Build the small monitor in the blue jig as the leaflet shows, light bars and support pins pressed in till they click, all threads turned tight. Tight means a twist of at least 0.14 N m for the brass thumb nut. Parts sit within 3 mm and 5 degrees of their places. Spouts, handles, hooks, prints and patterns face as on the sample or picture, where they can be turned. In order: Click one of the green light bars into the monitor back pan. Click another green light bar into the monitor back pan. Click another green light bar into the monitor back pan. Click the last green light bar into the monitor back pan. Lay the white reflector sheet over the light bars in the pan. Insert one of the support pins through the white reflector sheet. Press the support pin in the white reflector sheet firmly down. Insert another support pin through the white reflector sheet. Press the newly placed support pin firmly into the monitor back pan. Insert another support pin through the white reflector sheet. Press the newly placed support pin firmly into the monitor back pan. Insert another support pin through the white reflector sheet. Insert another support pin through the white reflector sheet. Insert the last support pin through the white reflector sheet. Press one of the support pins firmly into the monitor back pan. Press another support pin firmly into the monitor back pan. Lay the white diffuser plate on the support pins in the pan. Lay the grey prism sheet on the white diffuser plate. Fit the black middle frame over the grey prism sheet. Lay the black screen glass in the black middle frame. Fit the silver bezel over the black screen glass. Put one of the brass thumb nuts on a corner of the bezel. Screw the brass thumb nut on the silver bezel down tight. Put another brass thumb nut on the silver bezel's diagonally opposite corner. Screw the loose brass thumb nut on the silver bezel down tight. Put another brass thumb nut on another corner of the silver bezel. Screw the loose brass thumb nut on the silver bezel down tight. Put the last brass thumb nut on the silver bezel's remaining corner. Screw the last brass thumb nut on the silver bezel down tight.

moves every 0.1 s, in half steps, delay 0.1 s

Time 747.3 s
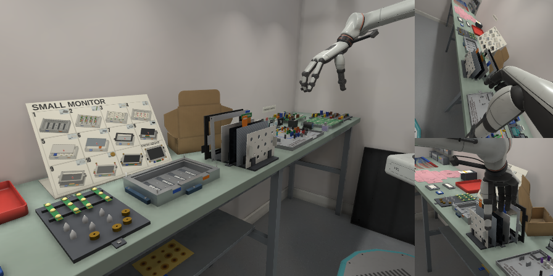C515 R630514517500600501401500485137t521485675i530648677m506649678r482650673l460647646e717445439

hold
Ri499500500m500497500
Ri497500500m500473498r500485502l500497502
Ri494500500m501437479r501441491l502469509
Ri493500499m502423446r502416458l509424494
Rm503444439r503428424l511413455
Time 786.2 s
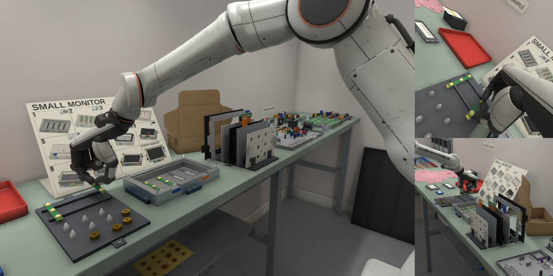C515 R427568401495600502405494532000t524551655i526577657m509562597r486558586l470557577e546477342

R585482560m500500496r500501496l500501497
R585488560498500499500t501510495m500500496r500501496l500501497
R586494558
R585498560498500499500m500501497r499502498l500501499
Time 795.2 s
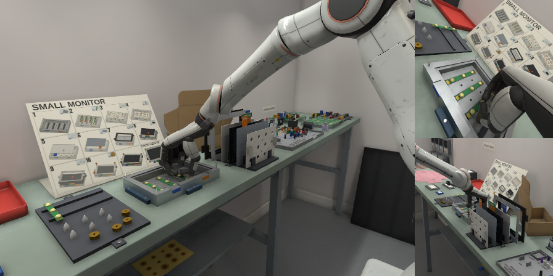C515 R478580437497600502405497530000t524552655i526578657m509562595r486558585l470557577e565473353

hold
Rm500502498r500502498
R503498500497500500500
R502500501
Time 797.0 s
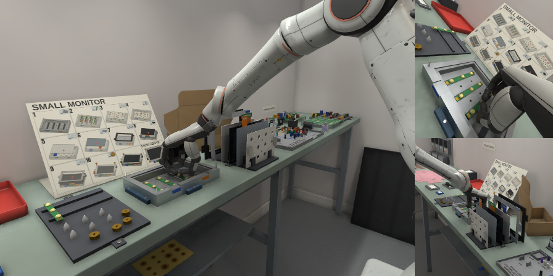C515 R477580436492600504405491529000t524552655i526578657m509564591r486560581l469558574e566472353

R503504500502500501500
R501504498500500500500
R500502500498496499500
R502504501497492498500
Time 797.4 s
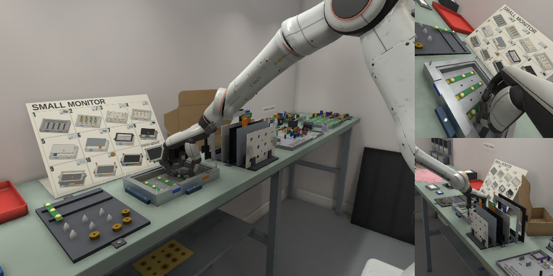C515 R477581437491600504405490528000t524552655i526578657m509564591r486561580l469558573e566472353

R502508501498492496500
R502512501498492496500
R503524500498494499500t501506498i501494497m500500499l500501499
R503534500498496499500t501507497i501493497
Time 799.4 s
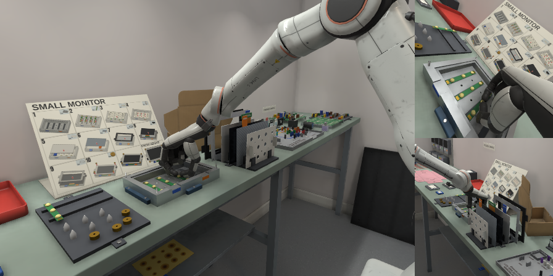C515 R477581437494600501404494529000t524552655i526578657m509564590r485561580l469559573e565473354

Rt500497500
R501498498t500497500i499503500
Rt500494500i499507500m500499503r500499502l500499502
Rm500499508r500500505l500500504
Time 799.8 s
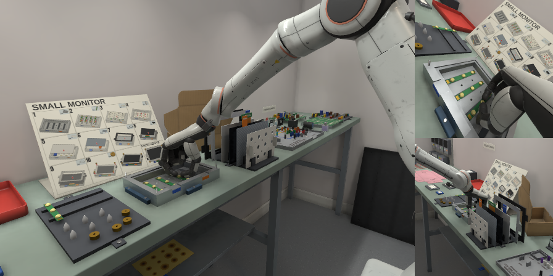C515 R477581437494600501404494529002t524549655i526581657m509564589r485561580l469559573e565473354

Rm500497510r500497508l500498505
Rt501499500m500499510r500499504l502497508
Rm500500504r501496506
R503488502501502498500m500500503r500498507l501499505
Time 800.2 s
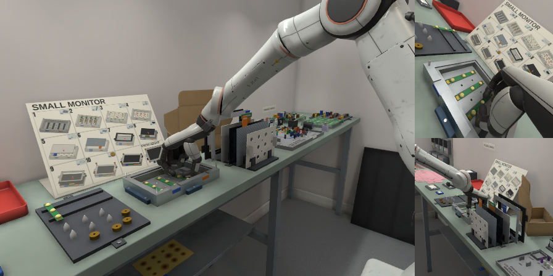C515 R477581437494600501404494529008t524545655i525587657m509561600r486559587l469556580e565473354

R504478505t500501500m500500503
R504474505501502498500t500502500r500500503l500500502
R506478505502502497500t500502500m500501503r500501501
R503486502m500501502
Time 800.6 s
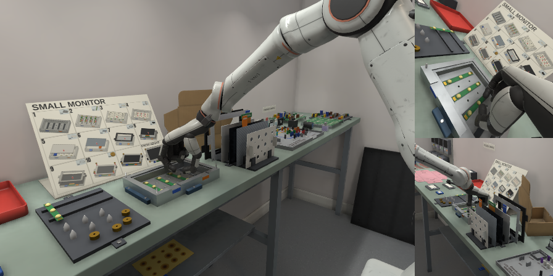C515 R478577438496600502405495531007t525546654i525587657m509561603r486557593l469556584e566473353

hold
hold
hold
R500508493498494499500
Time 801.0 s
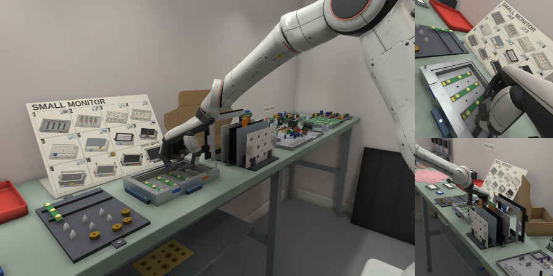C515 R478576438497600502405496531007t525547655i525587657m509562605r486557594l469556584e566472353

R498518489498490499500
R499522492500492500500
R501516496t499502500i500497500
R501510498499498502500t500504500i501495500
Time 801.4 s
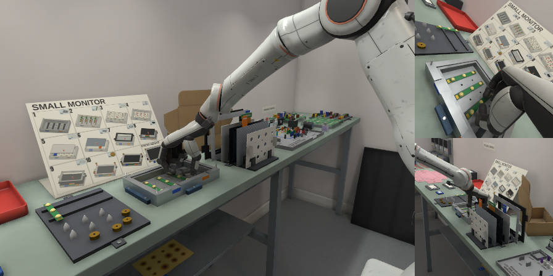C515 R478580437497600502403497526007t525547655i525587657m509562605r486557594l469556584e565473354

R501506498t500504500i501494500
Rt500504500i500494500
Rt500503500i500495500
Rt500503500i500495500
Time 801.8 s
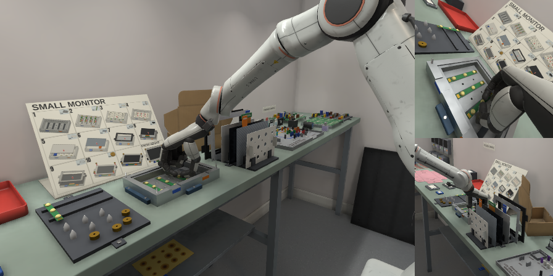C515 R478581437497600501403496525000t524551655i526580657m509562605r486557594l469556584e565474355

Rt500503500i501495500
Rt500499499i500499499
Rt501503498i501496497m500500499r500500499l501500499
Rt500506496i501493495m500500496r500500496l501501496
Rt501509496i502491495m500500495
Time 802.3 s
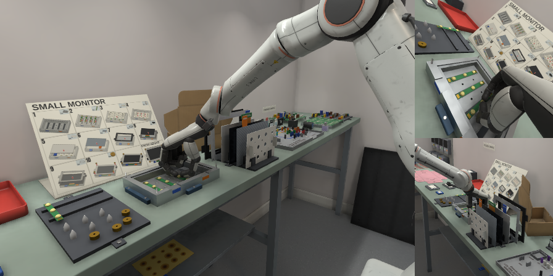C515 R478581437497600501403496525000t525552654i526578657m509562605r486557593l469556584e565474355

Rm500500495r500500496l501501496
R501496498m500500495r500500496l501501497
R501494498m500500496r500500496l501501497
R501492498t501507497i501492496m500500496r500501496l500501497
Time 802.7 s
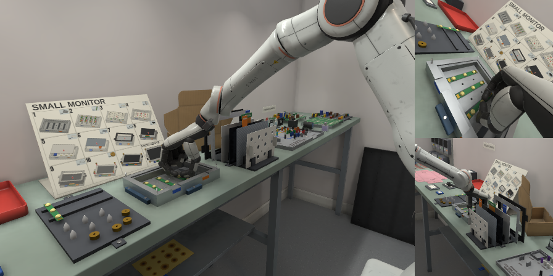C515 R478581437497600501403497525000t525552654i527578657m509562599r486557588l470557579e565474355

R501492498m500500496r500501496l500500497
R501492498m500500496r500501496l500501497
R501492498m500500496r499501496l500501497
hold
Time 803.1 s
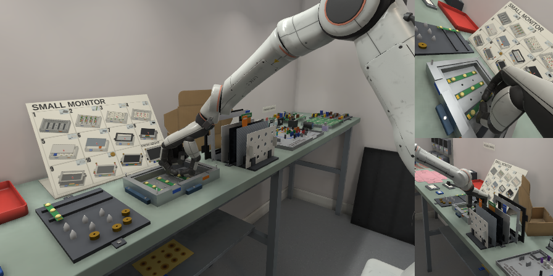C515 R478580436497600501403497525000t524552655i526578657m509562594r486558584l470558576e565474354

R502494501500502500500t501508496m500501497r499502498l500501498
R502496501499504502500
R501498498497504500500
R501500498497504500500m500501499r500502499
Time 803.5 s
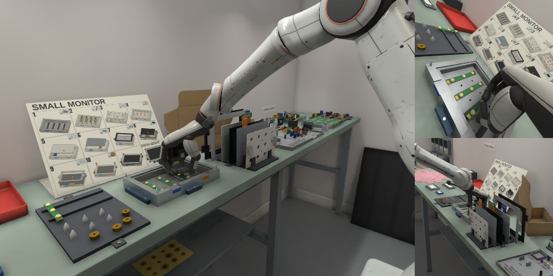C515 R478579437496600501404496526000t524552655i526578657m509563589r485560580l469560573e565473354

R500500500499504502500
R503500500499504502500
R503498500497504500500
R503498500497504500500
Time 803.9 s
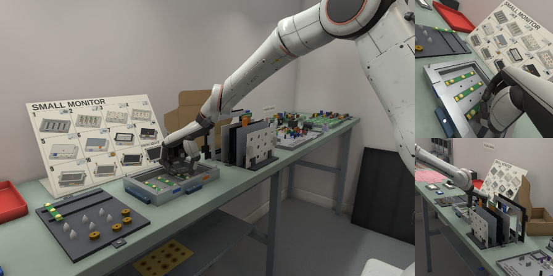C515 R478580436496600499404496529000t524552655i526578657m509564589r486561580l469560572e565473354

hold
hold
hold
R501500498503504502500
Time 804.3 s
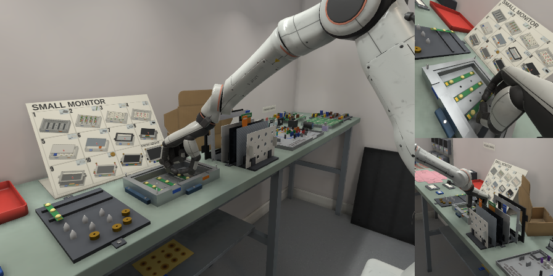C515 R478580436496600498405496531000t524552655i526578657m509564589r486561580l469560572e565473354

R501500498504508505500
R502500497504506505500
R501500498
R501504498
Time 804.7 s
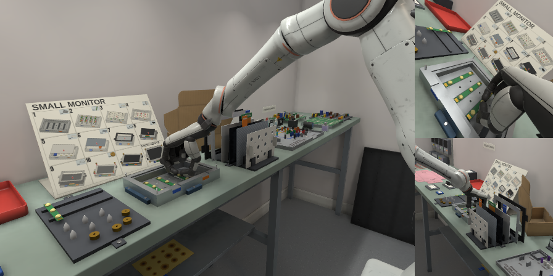C515 R478580436493600500406493535000t524552655i526578657m509564589r486561580l469560572e566472353

R500504500498500499500
R502504501498496496500
R502504501498492496500
R503506500497492498500
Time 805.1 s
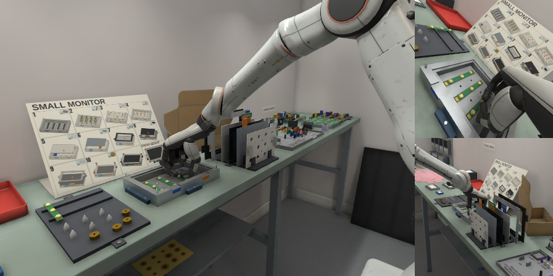C515 R478581437495600499406495533000t524552655i526578657m509564589r486561580l469560572e565473354

R503510500498492499500
R503522500498494499500t501509496i501491496
R503532500
R504534498i502491496
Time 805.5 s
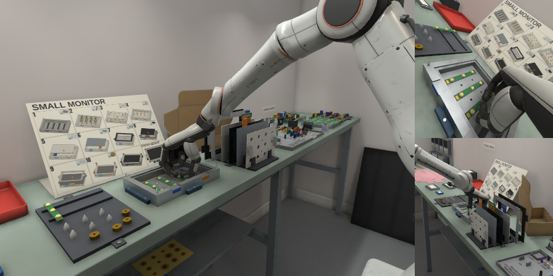C515 R477582437495600498404496528000t525551654i526578656m509564589r486561580l469560572e564474356

R504530498498500496500
R502520497498504496500
R502506497498508496500
R502498497498508499500
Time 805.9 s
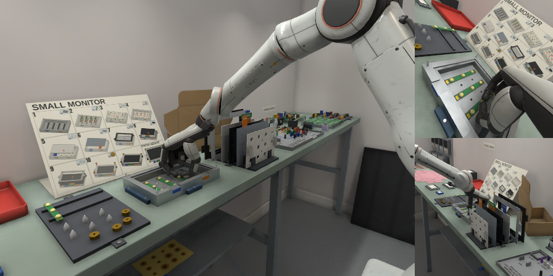C515 R478582437496600497405497531000t525551654i527578656m509564589r486561580l469560572e564475356

R502492497500508500500
R502490497
hold
hold
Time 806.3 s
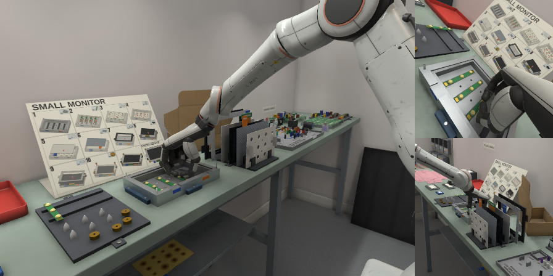C515 R478581437497600497406498535000t525551655i527578657m509564589r486561580l469560572e565474355

hold
R501496498
Rt501507497i501493496
R501498498t500502499i500498499
Rt500499500i500501500
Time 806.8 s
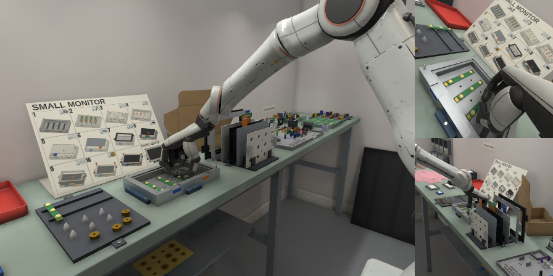C515 R478581437497600497406498535000t525551655i527578657m509564589r486561580l469560572e565474354

R501492498t500498500i500502500
R500488497500502500500t500499500i500501500
R490478490500506500500t500498500i499504500m500499503r500499502l500499502
R475468479500510500500t500493500i499509500m500498509r500496505l501497504
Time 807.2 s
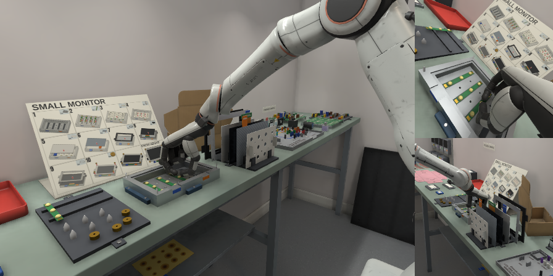C515 R477580436497600497407498536000t524550655i527579657m509564589r486561580l469560572e565473354

R454462461503516500500t500492500i498510500m500497511r500498504l501497508
R435466447503522500500t500495500m500498510r500498509l501499504
R430472444503524500500m499500508l500500502
R431478445503524500500m499502505r500499506l500500502
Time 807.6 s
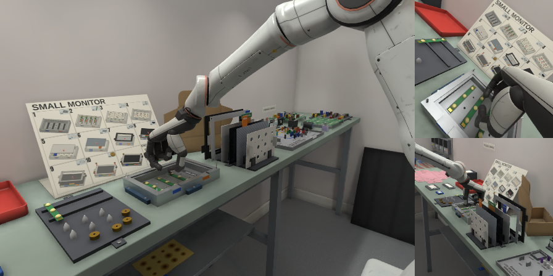C515 R466572427496600498413498548011t524543655i525589657m509561601r486558588l469557579e564470347

R435482447502524501500i500500499m500501503r500500503
R435484447502522501500r500500503l500500502
R435488447503522500500m500500501l501500502
R433492446503524500500l501500502
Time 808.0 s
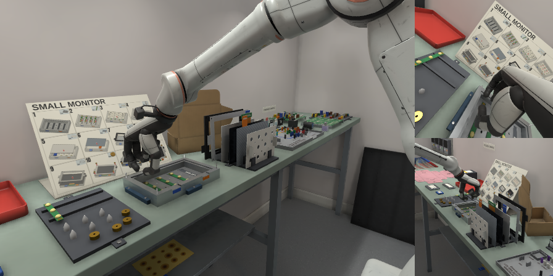C515 R451569416496600500422497563011t524543655i525590656m509561605r486557593l469557581e560470341

R428494442502526501500l501500502
R427496441500526500500l500499502
R419500438501528498500
R416502436503528500500
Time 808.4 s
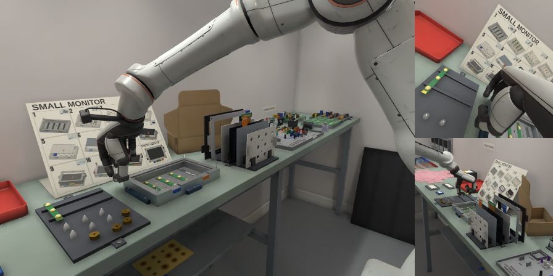C515 R434568403497600501436497577011t524543655i525590656m509562605r486557594l469556584e551473337

R418506435503528500500l501500501
R420510436503528500500
R423514439503526500500
R439512451503520500500
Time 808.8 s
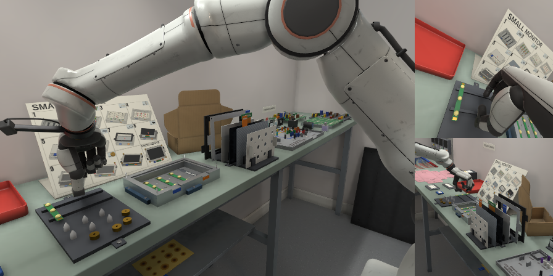C515 R416570389498600503455496589011t524543655i525590656m509562605r486557594l470556585e535482332

R459508468500514500500
R482502484500508500500
R495500494
hold
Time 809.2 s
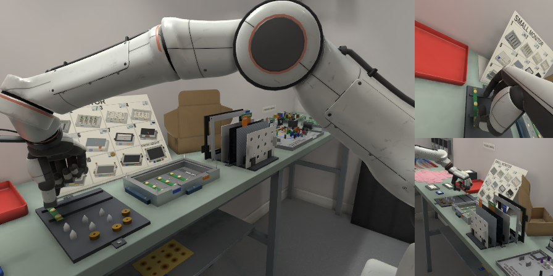C515 R407572383499600504464496593011t524543655i525590656m509562605r486557594l470556585e525491330

hold
hold
hold
R503496502
hold
